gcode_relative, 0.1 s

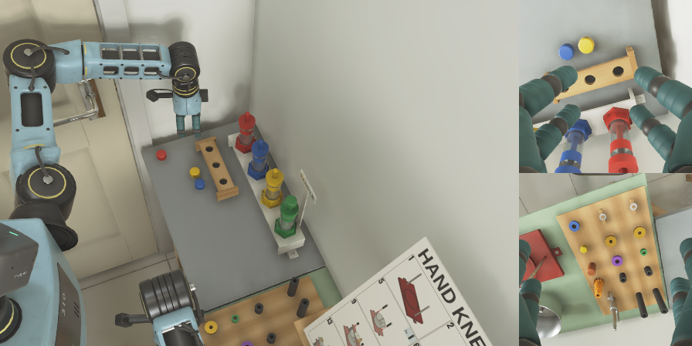R 284 29 282, 0 0 -100, 0 100 0, 112, tips 19 -66 131, 19 66 131, -19 66 131, -19 -66 131. L 313 576 187, 1 0 -100, 2 100 0, 43, tips 18 30 131, 19 -29 131, -19 -30 131, -19 29 131. Base. Camera 359 -248 1308, 9 51 -85, 100 -8 5

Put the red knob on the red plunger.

T2 G91 G1 X-12.3 Y4.8 Z-19.2 A-0.1 B-0.1 C-0.9 S43.1
